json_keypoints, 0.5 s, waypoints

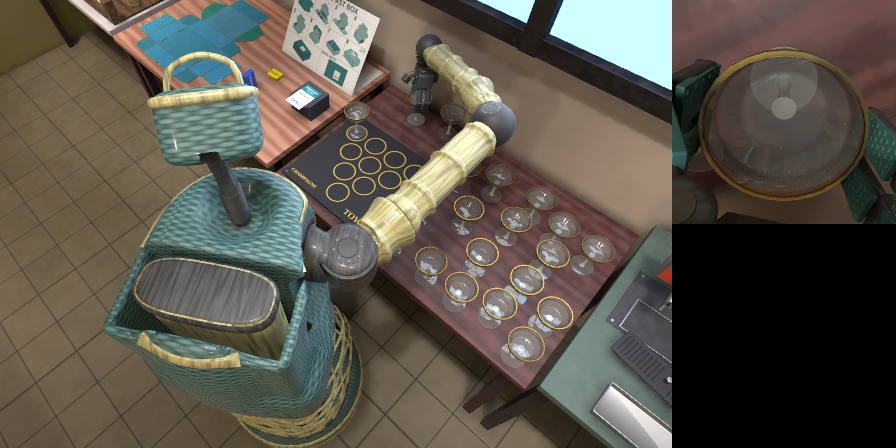R 929 -321 103, 0 1 -100, 97 25 0, 90. Base. Camera -377 -320 1279, 51 14 -85, 21 -98 -3
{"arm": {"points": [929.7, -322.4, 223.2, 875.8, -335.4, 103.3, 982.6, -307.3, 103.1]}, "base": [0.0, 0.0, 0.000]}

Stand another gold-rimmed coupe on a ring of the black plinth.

{"arm": {"points": [886.5, -287.1, 270.4, 836.8, -295.4, 150.3, 935.9, -276.7, 150.4]}}
